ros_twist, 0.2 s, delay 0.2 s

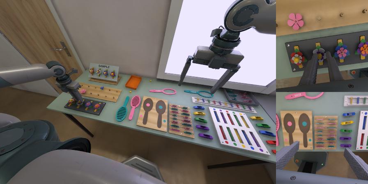R 510 -108 296, 0 0 -100, 0 -100 0, 128. L 360 586 57, 0 0 -100, 14 -99 0, 24. Base. Camera 127 31 593, 63 25 -74, 36 -93 0

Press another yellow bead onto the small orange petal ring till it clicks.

right_twist: {linear: {x: 0.002, y: 0.000, z: -0.001}, angular: {x: 0.00, y: 0.00, z: 0.00}}
right_gripper: {position: 0.128}
left_twist: {linear: {x: 0.149, y: -0.173, z: 0.021}, angular: {x: 0.00, y: 0.00, z: 0.00}}
left_gripper: {position: 0.024}
cmd_vel: {linear: {x: 0.000, y: 0.000}, angular: {z: 0.00}}
